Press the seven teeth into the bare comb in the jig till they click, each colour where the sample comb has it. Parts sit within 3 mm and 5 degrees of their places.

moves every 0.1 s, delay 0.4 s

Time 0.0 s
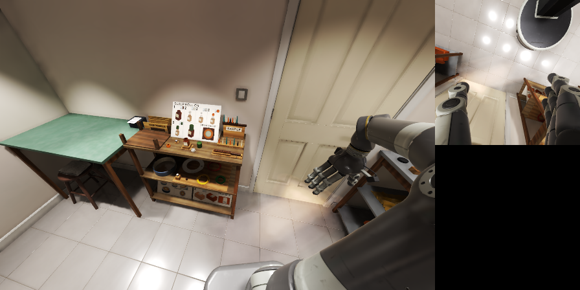C538 R626632350500600500400500492152t500408676i530590678m500590678r470590678e575537269

hold
B503500497
B513500488
B525499477
R500501502 B536499466
B546498459
R501500500 B554498451
B559497446
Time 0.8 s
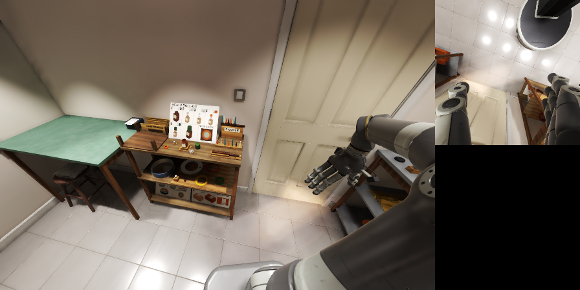C538 R626631350500600500400500492152t500408676i530590678m500590678r470590678e575537269

B563497442
B563497443
B561497444
B556497448
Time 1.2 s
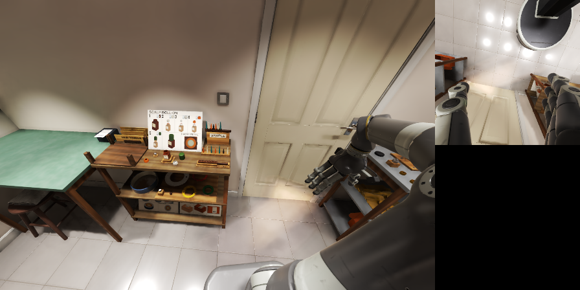C538 R626631350500600500400500492152t500408676i530590678m500590678r470590678e575537269

B548498456
B539498465
B529499474
B517499486
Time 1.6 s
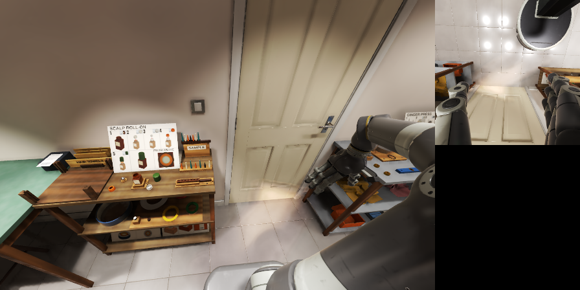C538 R626632350500600500400500492152t500408676i530590678m500590678r470590678e575537269

R499500500
R499499499
hold
hold
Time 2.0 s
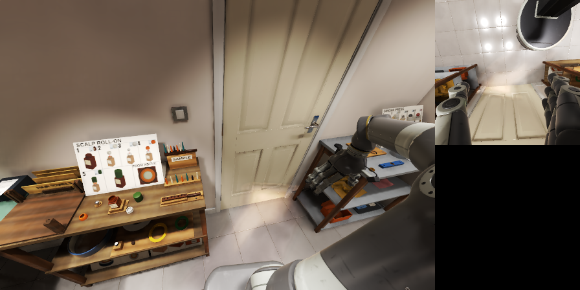C538 R626632350500600500400500492152t500408676i530590678m500590678r470590678e575537268

B500500500
Ri500504498r500504498
Ri500515493r500515493
Ri500522489r500522489
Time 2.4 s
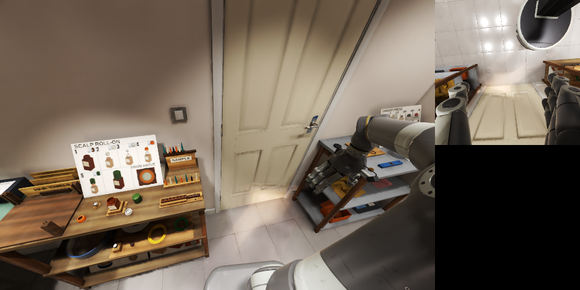C538 R626631350500600500400500492152t500408676i530590678m500590678r470590678e575537269

Ri500523487r500523487
Ri500518488r500518488
Ri500511491r500511491
Ri500508493r500508493
